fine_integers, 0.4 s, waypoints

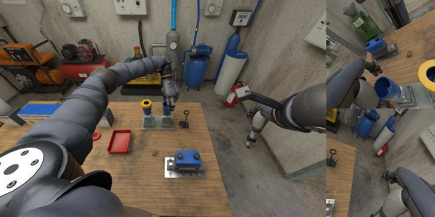R 445 -95 347, 0 0 -100, 100 0 0, 96, tips 15 -12 123, 21 106 124, 4 106 125, -13 107 122, -28 104 102. L 564 250 195, 0 0 -100, 69 72 0, 77, tips 16 -1 125, 23 -93 126, 6 -93 125, -10 -40 66, -21 -39 59. Base. Camera 121 38 669, 61 33 -72, 47 -88 0
44500,-9530,34655,-22213,-22214,11,9600,1494,-1205,12306,2111,10564,12424,395,10632,12533,-1255,10668,12163,-2815,10435,10223,56396,25008,19450,11669,29158,1,7689,1550,-70,12469,2321,-9252,12571,609,-9266,12522,-1004,-4036,6561,-2109,-3882,5941,0,0,0

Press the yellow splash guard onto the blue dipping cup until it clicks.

44479,-9542,34660,-22216,-22214,6,9600,1492,-1200,12307,2112,10562,12425,393,10631,12533,-1256,10666,12164,-2815,10434,10224,54244,26683,25744,10165,29702,8,7684,1533,-94,12471,2328,-9266,12568,614,-9287,12523,-1008,-4036,6534,-2071,-3889,5949,-1,0,2
